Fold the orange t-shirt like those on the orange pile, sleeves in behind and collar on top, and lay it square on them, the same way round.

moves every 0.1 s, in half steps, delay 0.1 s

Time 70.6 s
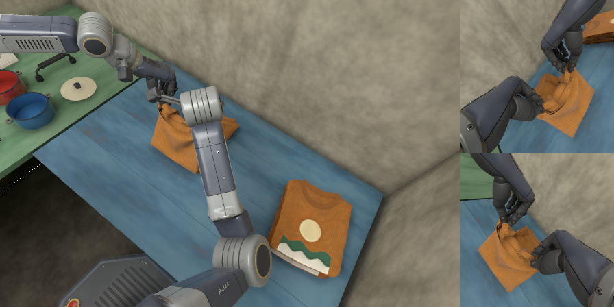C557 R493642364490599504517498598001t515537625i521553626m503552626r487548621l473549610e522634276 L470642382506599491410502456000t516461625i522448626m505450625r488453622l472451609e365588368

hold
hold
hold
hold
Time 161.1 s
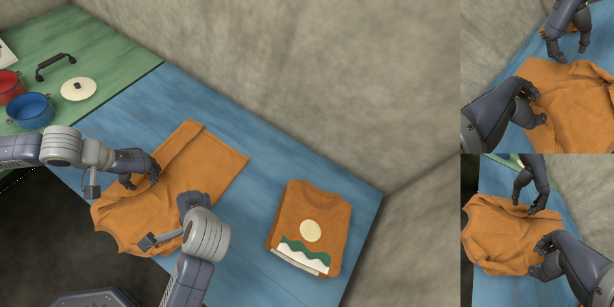C557 R492668306499600497473503596032t515523625i521570625m504570625r488571622l472573610e481652219 L460668329504600494410501457036t515479624i521428625m504428625r487427622l472425610e357634322

R531516511503492498500 L535516506503500500500
R516510505502496499500 L520510502
hold
L499500498
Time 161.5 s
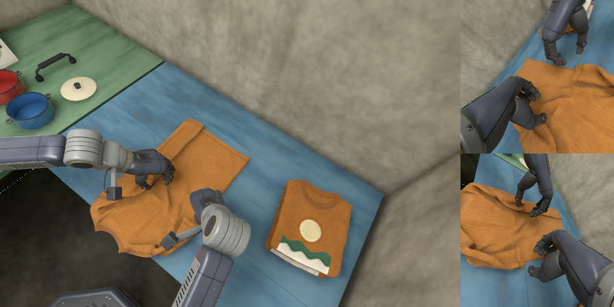C557 R499671309500600499467501594032t515523625i521570625m504570625r488571622l472573610e484649221 L468671331504600496410501457036t515479624i521428625m504428625r487427622l472425610e364632324

hold
R500502500
hold
B503500501
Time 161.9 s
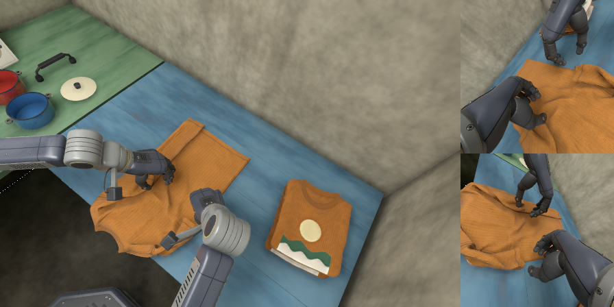C557 R499671309500600499467501594032t515523625i521570625m504570625r488571622l472573610e484649221 L468671331504600496410502457036t515479624i521428625m504428625r487427622l472425610e364632324

B510499502
B519498504
B529496507
B538495509
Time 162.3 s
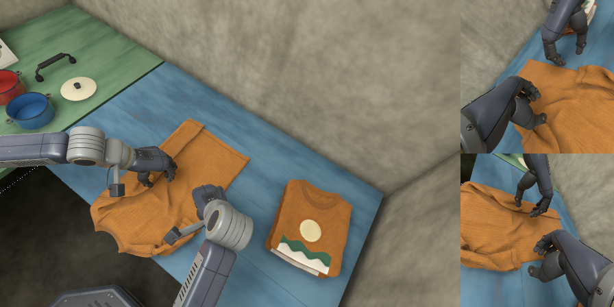C557 R501671312501600499467501594032t515523625i521570625m504570625r488571622l472573610e487649224 L470671334504600496410502457036t515479624i521428625m504428625r487427622l472425610e366632326

B545495510
B549495511
B551495512
B551494512
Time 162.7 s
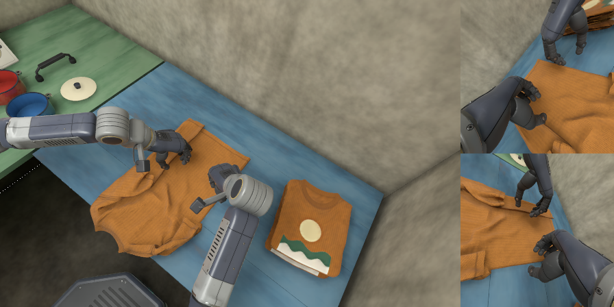C557 R512671330500600499464501593032t515523625i521570625m504570625r488571622l472573610e500649241 L479671351504600496411502454036t515479624i521428625m504428625r487427622l472425610e376632339

B550494511
B547495511
B541496510
B534496508
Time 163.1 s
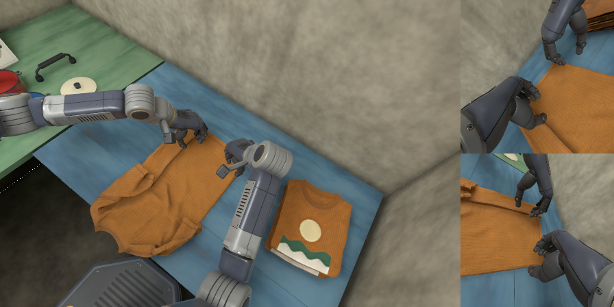C557 R523671350500600499461501592032t515523625i521570625m504570625r488571622l472573610e514649261 L490671370504600496413502451036t515479624i521428625m504428625r487427622l472425610e387632355

B525497505
B515498503
hold
hold
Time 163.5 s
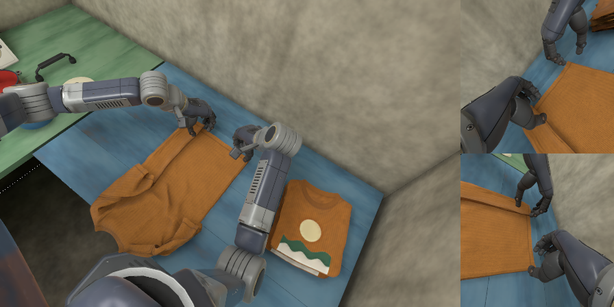C557 R528671361500600498459502591032t515523625i521570625m504570625r488571622l472573610e521649271 L495671380504600496414502449036t515479624i521428625m504428625r487427622l472425610e392632363

hold
hold
hold
hold
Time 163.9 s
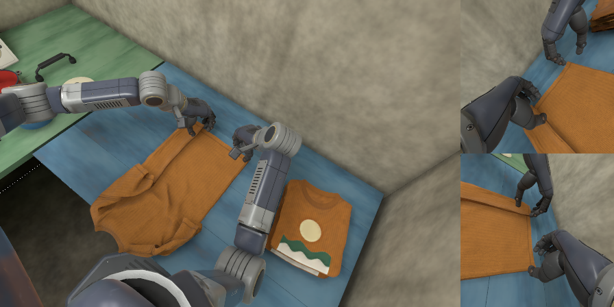C557 R528671361500600499459501591032t515523625i521570625m504570625r488571622l472573610e521649271 L495671380504600496414502449036t515479624i521428625m504428625r487427622l472425610e392632363

hold
R499502498 L499502498
R502508499 L502508499
R503514500 L507514499
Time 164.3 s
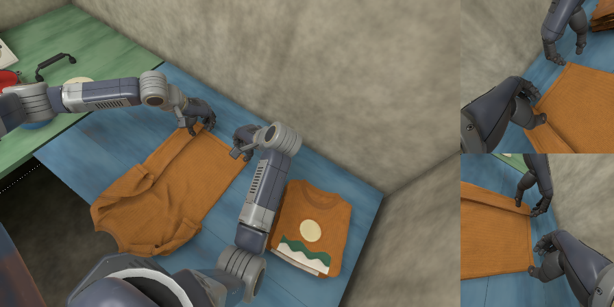C557 R528671361500600499459501591032t515523625i521570625m504570625r488571622l472573610e521649271 L495671380504600496414502449036t515479624i521428625m504428625r487427622l472425610e392632363

R506518501503500500500 L510518500
R506522501 L510522500
R506526501 L507524499
R503526500501500502500 L504526499
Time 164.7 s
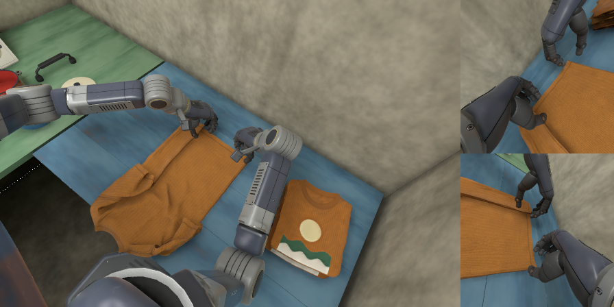C557 R529674361500600500459500591032t515523625i521570625m504570625r488571622l472573610e521650271 L497674380504600496414502449036t515479624i521428625m504428625r487427622l472425610e394633362

R500526500 L504526499
R499526498 L502526499498500501500
R499526498502498499500 L500526497
R499524498 L499524498
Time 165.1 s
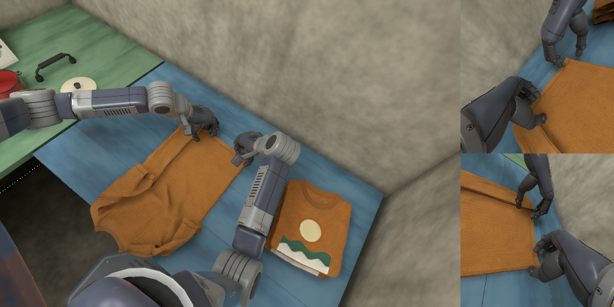C557 R530680362499600500459500591032t515523625i521570625m504570625r488571622l472573610e520651270 L498680380504600496414501449036t515479624i521428625m504428625r487427622l472425610e395635361

R499520498 L499520498
R499516498 L500518500
R499510498
L499504498
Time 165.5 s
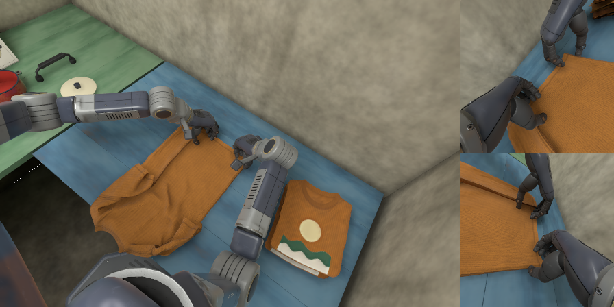C557 R530685362500600501458499591032t515523625i521570625m504570625r488571622l472573610e518652269 L498685380503600496414501449036t515479624i521428625m504428625r487427622l472425610e396637360

hold
hold
Rt500505500i500497500m500496500r500495500l500496500 Lm499499501
Rt500506500i500496500m500495500l500495500
Rr500494500l500495500
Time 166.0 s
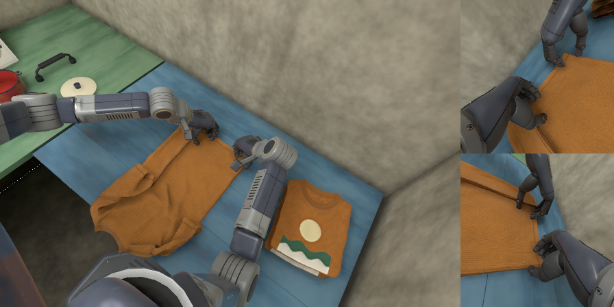C557 R530685362500600501458499591029t515525625i521569625m504569625r487569622l472571610e518652269 L498685380504600496414501449036t515479624i521428625m504428625r487427622l472425610e396637360

Rt500505500i500496500m500495500r500494500l500494500
Rt500505500i500496500m500495500r500494500l500494500 Lm500498500
Ri500496500r500494500l501494500
Rt500505499i500496500m500495500r500494500l501493500
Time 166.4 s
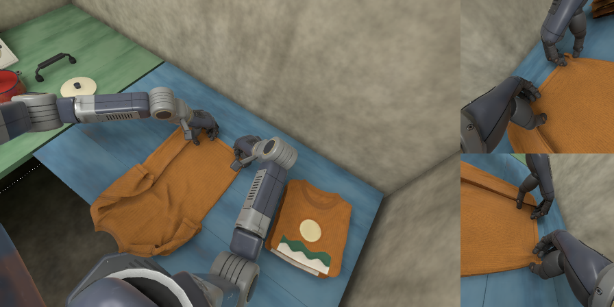C557 R530685362500600501458499591017t515532625i521564625m504563625r487561622l472563610e518652269 L498685380504600496414501449036t515479624i521428625m504428625r487427622l472425610e396637360

Rt500505499i500496500m500495500r500494500l500494500
Rt500505500i500496500r500494500l500494500
Ri500495500m500495500r500494500l500494499 Lm500499501
Rt500504500i500495500m500495500r500494500l500494499 Lt501500500
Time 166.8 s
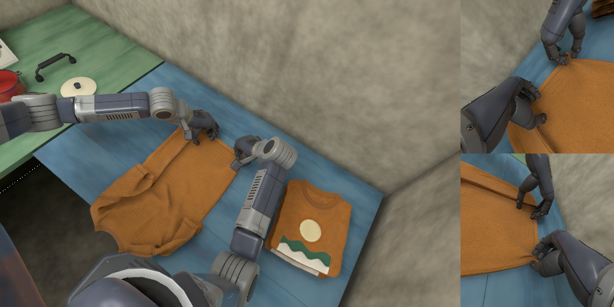C557 R530685362500600501458499591008t515536624i521560625m504558625r487554622l472556610e518652269 L498685380504600496414501449036t515479624i521428625m504427625r487427622l472425610e396637360

Rt500505500i500495500m500495500r500494499l500494500
Rt500505500i500494500m500495500
Rt500505500i500494500m500495500
Rt500507499i500493499m500494499r500499500
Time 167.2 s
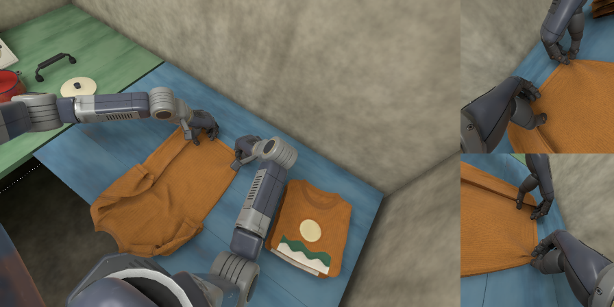C557 R530685362500600501458499591000t515540625i521556626m504553626r487548621l472549610e518652269 L498685380504600496414501449036t515479624i521428625m504428625r487427622l472425610e396637360

Rt500507499i500492498m500494499 Lm501499501
Rt501509497m500497498
Rt502523491i499487495m501493496
Rt504534483i498483492m501489494 Lm500499500
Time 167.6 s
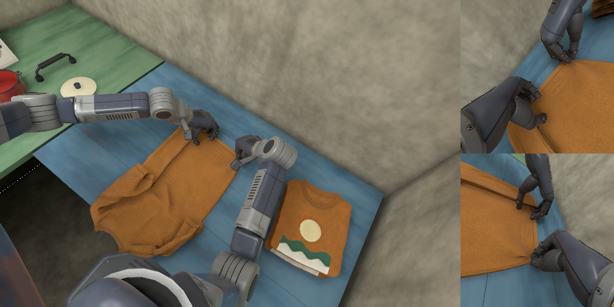C557 R530685362500600501458499591000t515541625i521550625m504552626r487547621l472549610e518652269 L498685380504600496414501449036t515479624i521428625m505428626r487427622l472425610e396637360

Rt504536480i497482491m501488494
Lm499499500
R500504500t505535481
R500504503 Lt499500500
R500504503
R498504504
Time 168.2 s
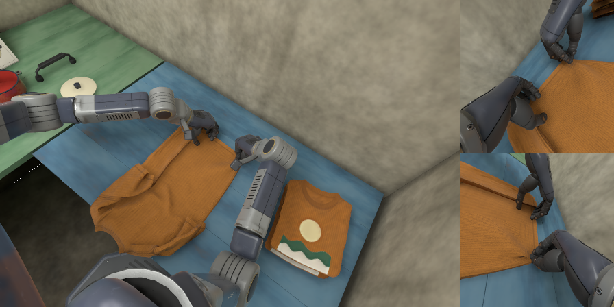C557 R530685362500600501458499591000t515545624i523549625m503553626r487547621l472549610e519652269 L498685380504600496414501449036t515479624i521428625m504427625r487427622l472425610e396637360

R498504504
R498504504
R496504505
R496504505
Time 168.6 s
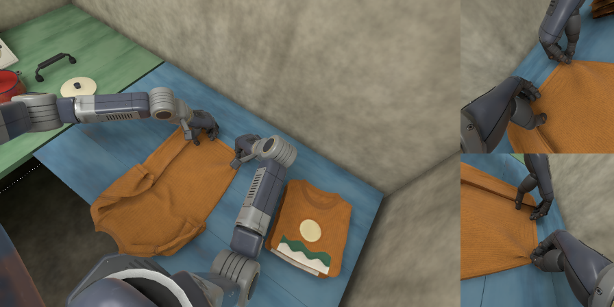C557 R529685363500600501458499591000t515545624i523549625m503553626r487547621l472549610e519651270 L498685380504600496414501449036t515479624i521428625m504427625r487427622l472425610e396637360

R495504504
R495504504
R496504505
R496504505
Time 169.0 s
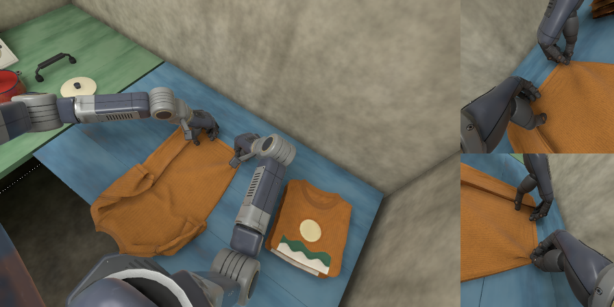C557 R529685364500600501458499591000t515545624i523549625m503552626r487547621l472549610e519651271 L498685380504600496414501449036t515479624i521428625m504427625r487427622l472425610e396637360

hold
R497504502
R497504502
hold
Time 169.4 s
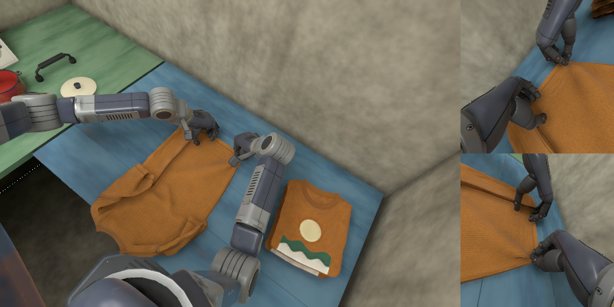C557 R529685365500600501458499591000t515545624i523550625m503552626r487547621l472549610e519651271 L498685380504600496414501449036t515479624i521428625m504427625r487427622l472425610e396637360

hold
Lt500501500
Lm500500501
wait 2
R501502504 L501504504
R505500509 L505504509m500499500
R509500511 L507504512e510488510
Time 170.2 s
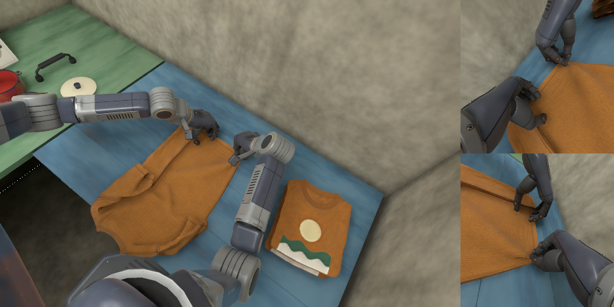C557 R529684365500600501458499591000t515545624i523550625m503553626r487547621l472549610e519651272 L499685381504600496414501449036t515479624i521428625m504429626r487427622l472425610e396637360

R510498513 L510504513t500499500
R511498514 L511502514
R511500514 L514502517m500498501
R512500516 L513502520m500498501
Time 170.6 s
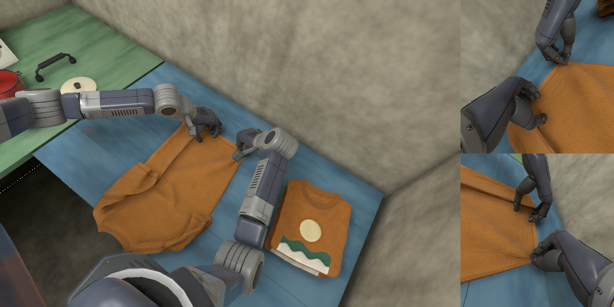C557 R531684368500600501458499591000t515546624i523550625m503553626r487547621l472549610e521648274 L501685384504600496414501449036t515479624i521428625m504428625r487427622l472425610e398635362

R514500517 L512502519t500499500m500497501
R511500517 L513502520
R511500517i496482491 L515502519t500499500
R514502517 L515502519
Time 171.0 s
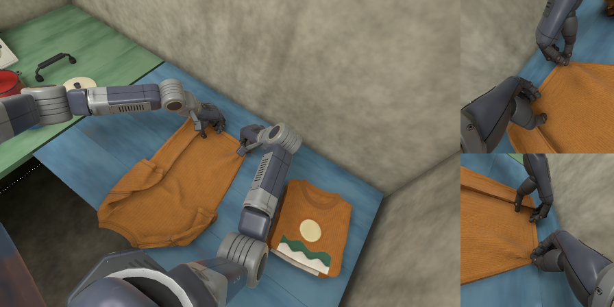C557 R534684372500600501458499591000t515546624i523550625m503553626r487547621l472549610e522646278 L504685388504600495414501449036t515479624i521428625m504428625r487427622l472425610e402633363

R515500519 L515502519
R514500517 L513502520
R512502516 L515502519
R512502516 L514502517
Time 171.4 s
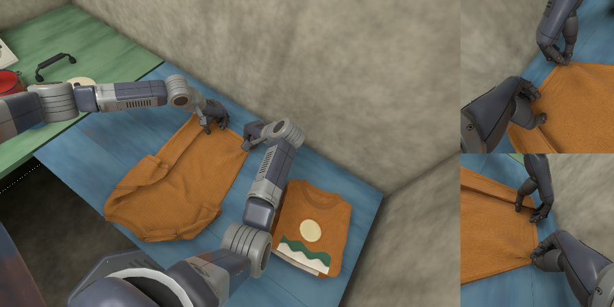C557 R537684376500600501458499591000t515546624i522550625m503553626r487547621l472549610e524642282 L507685393503600495414501449036t515478624i521428625m504427625r487427622l472425610e406631364

R512500516 L512502516
R509500515 L511504517
R508502514 L509504515t499500500
R509502511 L507502512m499498500
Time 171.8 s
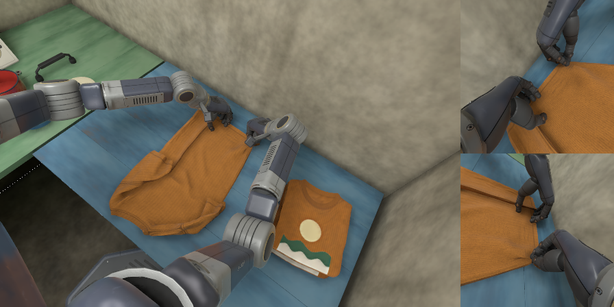C557 R540684380500600501458499591000t515546624i522550625m503553626r487547621l472549610e525638286 L510685397504600495414501449036t515478624i521428625m504428625r487427622l472425610e410629364

R506502508 L507502509
R504500505
hold
hold
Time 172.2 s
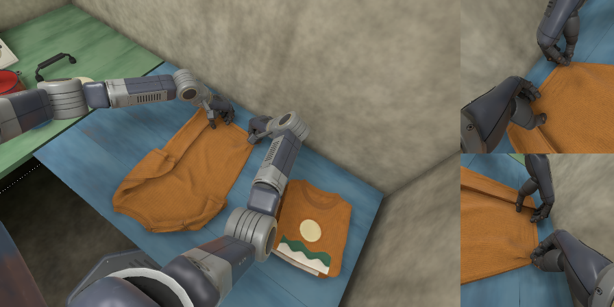C557 R541684382500600501458499591000t515546624i522550625m503553626r487547621l472549610e526636288 L512685399504600496414501449036t515479624i521428625m503427625r487427622l472425610e413628364

Lm500499501
Lm501500501
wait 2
R498500497
hold
R499502498
hold
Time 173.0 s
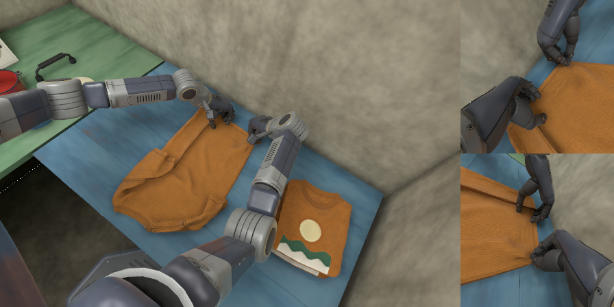C557 R541684382500600501458499591000t515546624i522550625m503553626r487547621l472549610e526636288 L512685399504600496414501449036t515479624i521428625m504427626r487427622l472425610e413628364

Lt501500500
Lm500500499
L499500498t500496500i500504500m500505500r500505500l500504500
L498484497t500491498m500503499r500506500l500506500e496490508
L496468495t502478495i500510498m500506499e491484512
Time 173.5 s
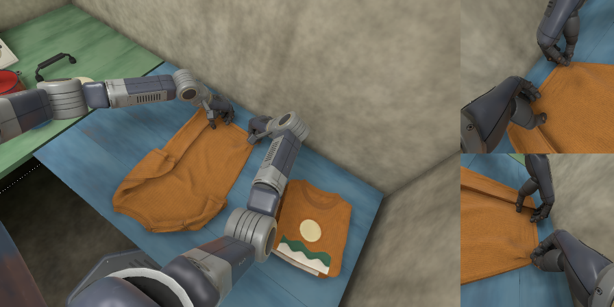C557 R541684382500600501458499591000t515546624i522550626m503553626r487547621l472549610e525636288 L511684398503600495414501449033t515477624i521430625m504429625r487429622l472427610e413628364

L495460494t503467488i499517495m500509497r500504500l500505500
L491462489t503475491i499514496r500503500
L486472485503506500500t498516504i500494502m500498501r500498500l500498500
L479482483503514500500r500497500
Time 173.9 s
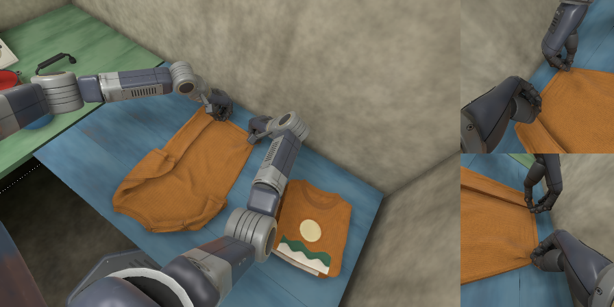C557 R541684382500600501458499591000t515546624i522551626m503553626r487547621l472549610e526636288 L510676397504600496414501450000t517451617i520441623m504438623r487435622l472433610e410625366

L470488478503516500500
L476494483502512499500
L489498493
hold
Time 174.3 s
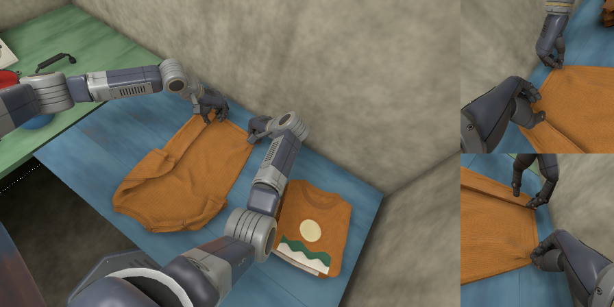C557 R541684382500600501458499591000t515546624i522551626m503553626r487547621l472549610e525636288 L505674394504600498409502458026t515473624i521433625m504432625r487431622l472430610e404627367

hold
L485498491500504500500
L469494483502508499500
L458494479503512500500
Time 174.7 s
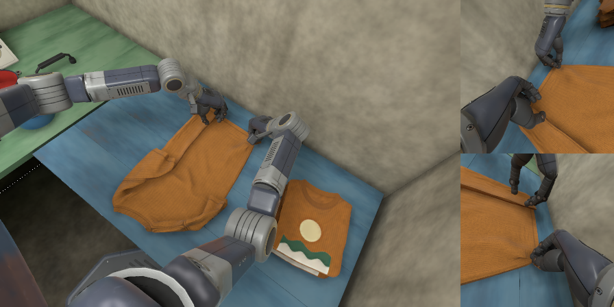C557 R541684382500600501458499591000t515546624i522551626m503553626r487547621l472549610e525636288 L503673393504600498408503460027t515474624i521433625m504432625r487431622l472430610e402627367

L455494474501514502500
L451494472500516500500
L447496471503516500500e446508489
L444496467503516500500e445508487
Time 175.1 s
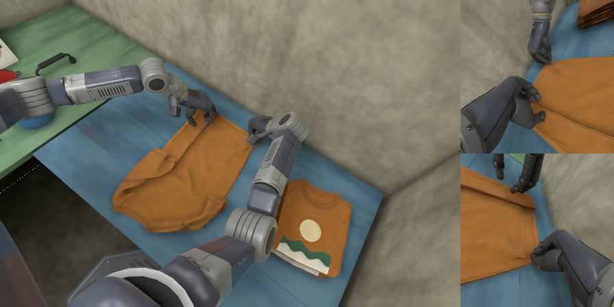C557 R541684382500600501458499591000t515546624i522551626m503553626r487547621l472549610e525636288 L493672387504600499405503470027t515474624i521433625m504432625r487431622l472430610e392630365

L443496466503518500500e445510485
L440498465501520502500e444510480
L441500463501520502500e446508476
L439502461500522500500e444508473
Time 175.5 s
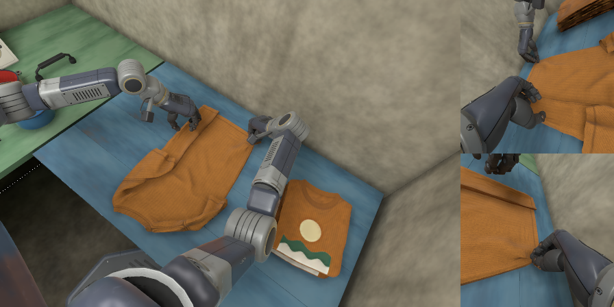C557 R541684382500600501458499591000t515546624i522551626m503553626r487547621l472549610e526636288 L480671380504600501401504484027t515474624i521433625m504432625r487431622l472430610e379632361

L438504459499526498500e445508472
L438504459499528498500
L441506460500526500500
L445508462500524500500
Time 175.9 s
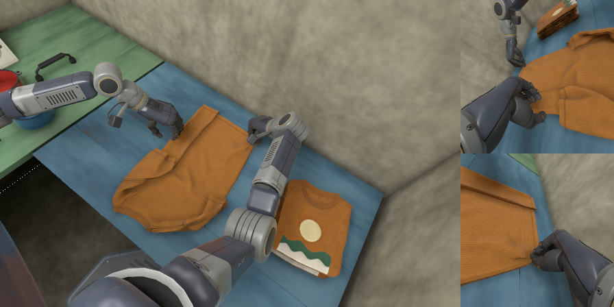C557 R541684382500600501458499591000t515546624i522551626m503553626r487547621l472549610e526636288 L469671373505600500400505501027t515474624i521433625m504432625r487431622l472430610e367634354

L453510466500524500500
L464512473498522501500
L473514478498520501500
L481524482500514500500
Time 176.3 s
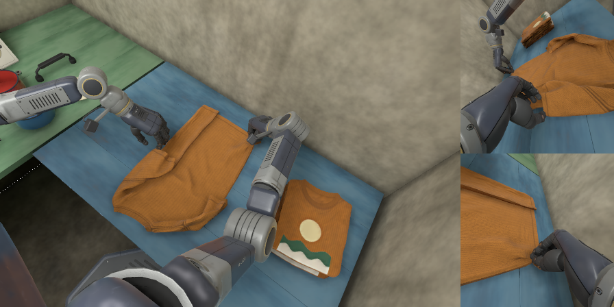C557 R541684382500600501458499591000t515546624i522551626m503553626r487547621l472549610e526636288 L458673365505600499402505520027t515474624i521433625m504432625r487431622l472430610e359635348

L487530487500510500500e493504488
L494520492e496500495
L498508497
hold
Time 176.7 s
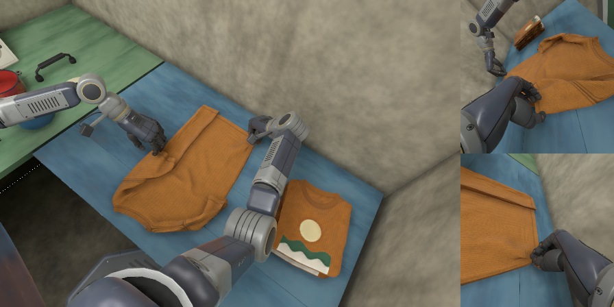C557 R541684382500600501458499591000t515546624i522551626m503553626r487547621l472549610e526636288 L455678363505600499404505527027t515474624i521433625m504432625r487431622l472430610e358636345

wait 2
L500506500499500498500
L500510500
L499514498500500497500
L499516498499500496500
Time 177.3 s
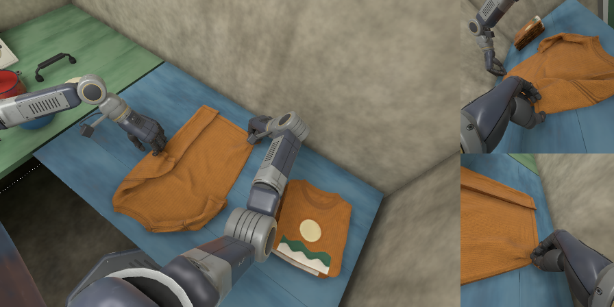C557 R541684382500600501458499591000t515546624i522551626m503553626r487547621l472549610e525636288 L456678363506600498404506527027t515474624i521433625m504432625r487431622l472430610e358637345

L499518498499500496500
L500518497499500496500
L500518497499500496500
L499516498499500496500
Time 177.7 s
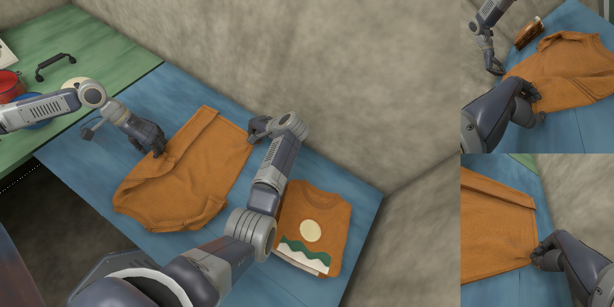C557 R541684382500600501458499591000t515546624i522551626m503553626r487547621l472549610e525636288 L456682363508600498404509527027t515474624i521433625m504432625r487431622l472430610e357639342

L499514498
L499514498500500497500
hold
Li500499500
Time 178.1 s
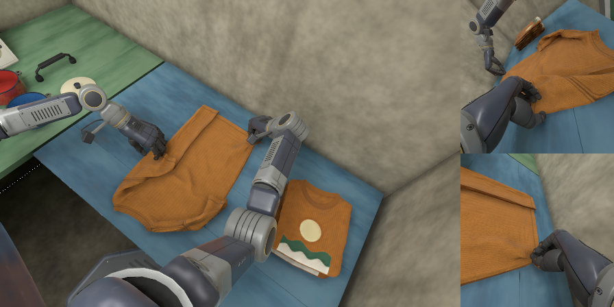C557 R541684382500600501458499591000t515546624i522551626m503553626r487547621l472549610e525636288 L456685363512599497404512526027t515474624i521433625m504432625r487431622l472430610e357641339

Lt500500501
hold
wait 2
L499508498498500501500
L499508498500500503500i501500500
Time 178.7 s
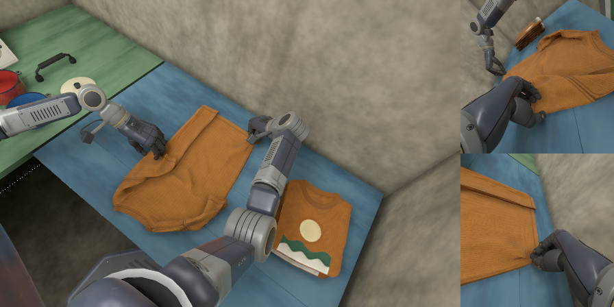C557 R541684382500600501458499591000t515546624i522551626m503553626r487547621l472549610e525636288 L456684363512599497404512526027t515474624i521432625m504432625r487431622l472430610e357640339

hold
Lt500502500
L498508497501500502500
hold
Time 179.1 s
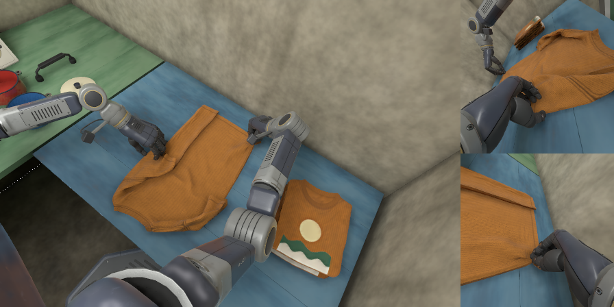C557 R541684382500600501458499591000t515546624i522551626m503553626r487547621l472549610e526636288 L455685363510599497404511526026t515473624i522432625m504432625r487431622l472430610e357640340

Lt501503501
L497508500500500503500
hold
L496508498502502503500t501504501i499501500
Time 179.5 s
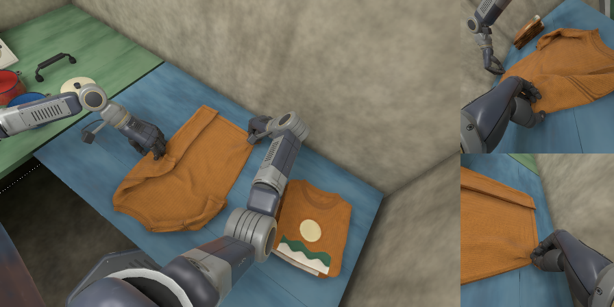C557 R541684382500600501458499591000t515546624i522551626m503553626r487547621l472549610e525636288 L455685363509600497404509526026t515473624i522432625m504432625r487431622l472430610e358640340

hold
L496508498500500503500i499501501
L496508498500500503500t501505501
hold
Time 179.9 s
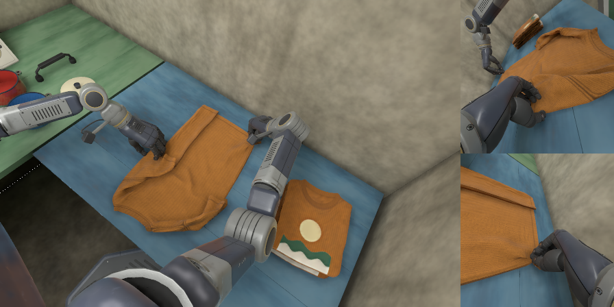C557 R541684382500600501458499591000t515546624i522551626m503553626r487547621l472549610e526636288 L455685363508600498404508526026t515473624i521432626m504432625r487431622l472430610e358640341

Lt500505501
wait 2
Li500501499
hold
Lt500503500
Li501501499
hold
L497508500i501501500
hold
Lt499504501i500500501
hold
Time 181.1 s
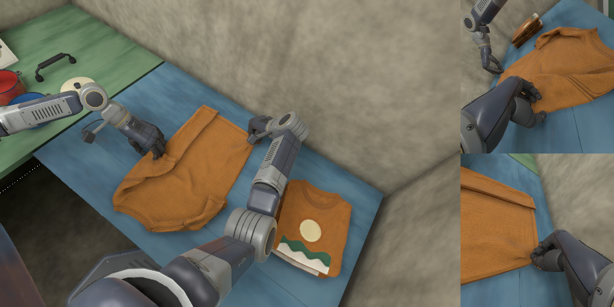C557 R541684382500600501458499591000t515546624i522551626m503553626r487547621l472549610e525636288 L455685363507600498404507527026t516474624i521433625m504432625r487431622l472430610e358639341

L499506498m500500501
Li500499500
L497506500t498504500
hold
hold
Li500499500m500500499
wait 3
Lt499502501
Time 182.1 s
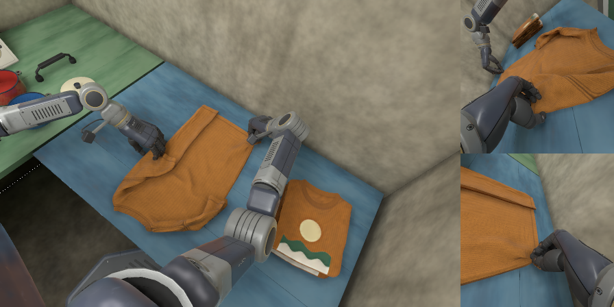C557 R541684382500600501458499591000t515546624i522551626m503553626r487547621l472549610e525636288 L455685363507600498404507527028t515475625i521432625m504432625r487431622l472430610e358639341

hold
Li499499501
hold
L499506498t499502500i499499500
Li500499500
hold
Lt499501500
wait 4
Li501499500
hold
hold
Lt500500501
hold
hold
hold
Lt499501500
Li499500500
hold
Lt499501500
Lt500501499
hold
Li501501500
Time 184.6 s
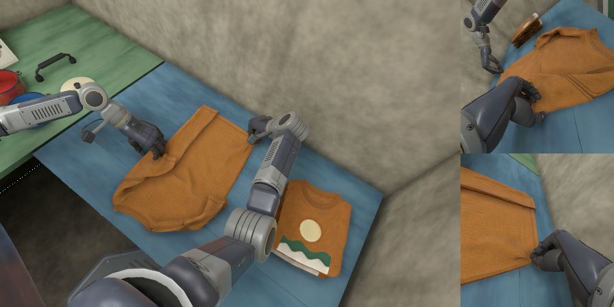C557 R541684382500600501458499591000t515546624i522551626m503553626r487547621l472549610e526636288 L455685363507600498404507527027t515474625i521432625m504432625r487431622l472430610e358639341

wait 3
Lt499500500
hold
Lt499499501
hold
Li499500500
hold
Lt500505500i499494500m500495501r500495500l501495500
Lt500506500
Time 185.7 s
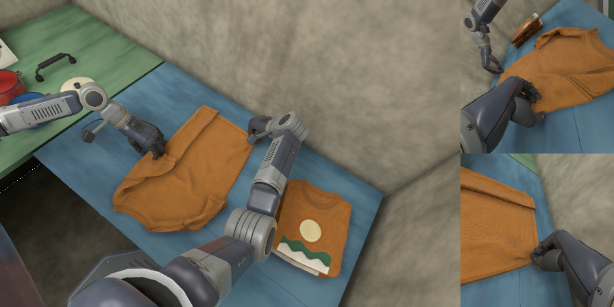C557 R541684382500600501458499591000t515546624i522551626m503553626r487547621l472549610e525636288 L455685363507600498404507527027t515474625i521432625m504432625r487431622l472430610e357639341

Lt500507500i500493500
Lt500507500m500498500
Lt500507500
Lt500507500i501498500
